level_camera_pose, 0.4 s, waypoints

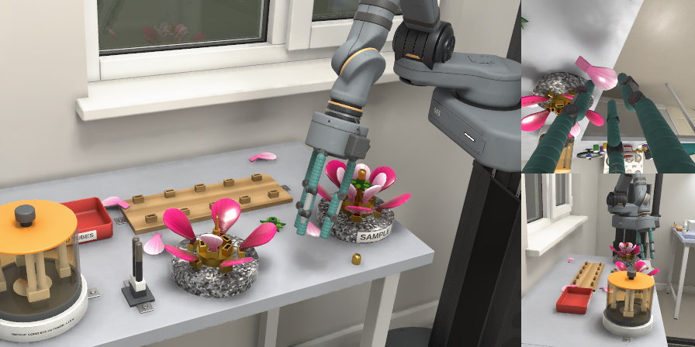R 134 638 1010, -21 92 -33, 98 20 -7, 45. Base. Camera 746, 3 47 88, 100 -7 0
R534659502479592467598520493045 B500500500

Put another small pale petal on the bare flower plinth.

R527649500464584460591524467033
